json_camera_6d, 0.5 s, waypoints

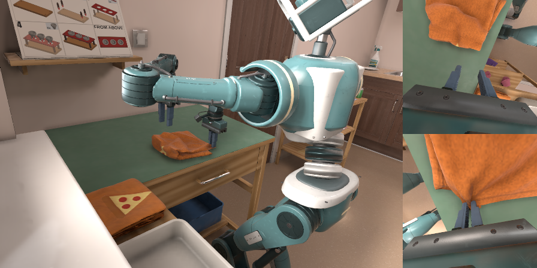R 49 45 1174, -7 92 39, -66 -34 67, 8. L -133 -49 970, -8 92 38, 66 33 -67, 40. Base. Camera 516, 7 -92 -39
{"right": {"position": [0.049, 0.045, 1.174], "rotation": [-0.744, 0.211, -0.634, -0.664, -0.336, 0.667], "gripper": 0.008}, "left": {"position": [-0.133, -0.049, 0.970], "rotation": [0.744, -0.201, 0.638, 0.664, 0.335, -0.669], "gripper": 0.040}, "base": [0.000, 0.000, 0.000]}

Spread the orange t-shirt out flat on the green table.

{"right": {"position": [0.055, 0.039, 1.176], "rotation": [-0.744, 0.211, -0.634, -0.664, -0.337, 0.667], "gripper": 0.007}, "left": {"position": [-0.133, -0.049, 0.970], "rotation": [0.744, -0.201, 0.637, 0.664, 0.334, -0.669], "gripper": 0.040}, "base": [0.000, 0.000, 0.000]}
